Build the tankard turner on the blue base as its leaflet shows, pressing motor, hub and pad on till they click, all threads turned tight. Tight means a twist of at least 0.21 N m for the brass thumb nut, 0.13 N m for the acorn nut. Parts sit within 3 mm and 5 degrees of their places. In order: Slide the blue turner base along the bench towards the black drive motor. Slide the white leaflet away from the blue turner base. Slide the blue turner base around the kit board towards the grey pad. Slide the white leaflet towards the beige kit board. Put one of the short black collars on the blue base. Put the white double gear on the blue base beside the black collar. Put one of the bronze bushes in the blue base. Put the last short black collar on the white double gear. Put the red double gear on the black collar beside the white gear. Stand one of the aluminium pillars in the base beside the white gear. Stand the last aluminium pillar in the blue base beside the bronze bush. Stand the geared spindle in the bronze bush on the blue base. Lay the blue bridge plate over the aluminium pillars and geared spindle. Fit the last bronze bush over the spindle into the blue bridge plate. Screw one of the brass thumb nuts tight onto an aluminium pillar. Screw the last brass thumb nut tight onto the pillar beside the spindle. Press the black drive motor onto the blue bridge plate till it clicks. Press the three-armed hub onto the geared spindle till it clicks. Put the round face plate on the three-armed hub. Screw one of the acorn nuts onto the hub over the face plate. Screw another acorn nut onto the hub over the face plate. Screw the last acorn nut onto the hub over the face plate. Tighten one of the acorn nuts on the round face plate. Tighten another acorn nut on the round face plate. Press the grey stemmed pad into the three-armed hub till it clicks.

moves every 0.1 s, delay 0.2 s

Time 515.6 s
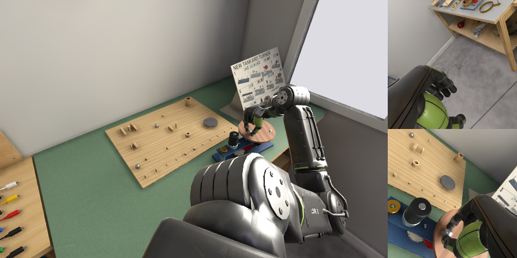C540 R555619385500600501458499591004t516532624i517558625m507545563r490543556l478542550e571609301 L409580120500600500590501543041t515481624i521425625m504425625r487425621l472424609e479582104 E430540

R520500495500504500500
R520499499
R520499503
R520499507
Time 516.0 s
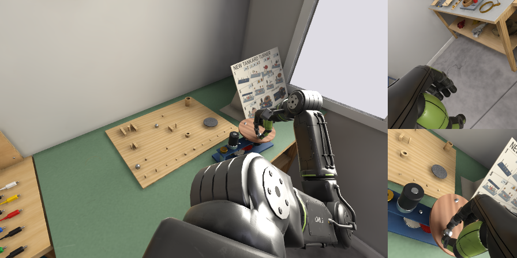C540 R563619383499600500465499594004t517532624i517558625m507545563r490543556l478542550e572608298 L408580120500600500590500543041t515481624i521425625m504425625r487425621l472424609e479582104 E430540

R518499511
R516500513
R513500516
R511499519
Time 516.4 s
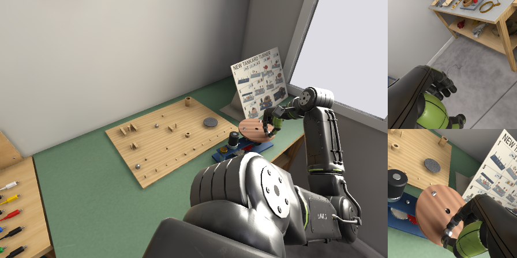C540 R572619387499600500465500594004t517532624i517558625m507545563r490543556l478542550e574605301 L408580120500600500590500543041t515481624i521425625m504425625r487425621l472424609e479582104 E430540

R507500521
R503500522500501499500
R499500522
R496500522
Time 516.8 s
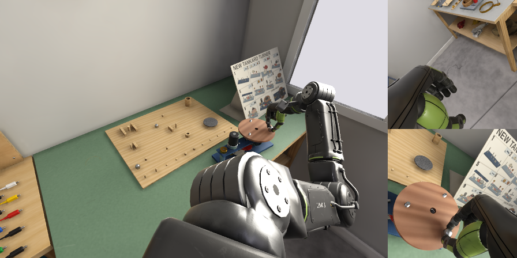C540 R575619395499600500466500594004t517532624i517558625m507545563r490543556l478542550e574601308 L408580120500600500590500543041t515481624i521425625m504425625r487425621l472424609e479582104 E430540

R492500521
R488500519
R485500516
R483500514
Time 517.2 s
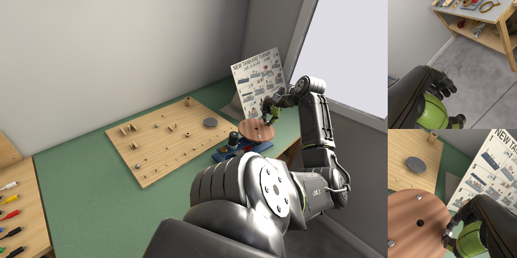C540 R573619404500600500466500594004t517532624i517558625m507545563r490543556l478542550e573599315 L408580120500600500590500543041t515481624i521425625m504425625r487425621l472424609e479582103 E430540

R480500510
R478500507
R478500503
R477500500
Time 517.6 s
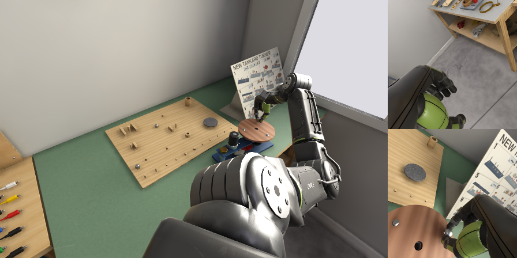C540 R565619409500600500466500594004t516532624i517558625m507545563r490543556l478542550e570599319 L408579120500600500590501543041t515481624i521425625m504425625r487425621l472424609e479582103 E430540

R478500496
R479500492
R482500489
R485500488
